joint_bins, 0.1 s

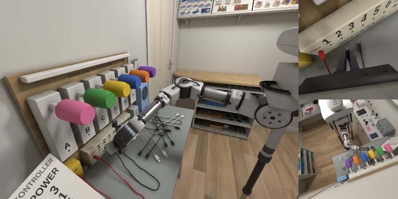R joints 13 97 -106 86 60 -78 101, 874 219 879, 58 -21 -79, -36 -93 -1, 12. Torso joints 629. Base. Camera 503 604 1391, 36 -83 -43, -92 -39 -2

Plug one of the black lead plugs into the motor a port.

130 130 132 135 128 128 132 0 128 128 128 128
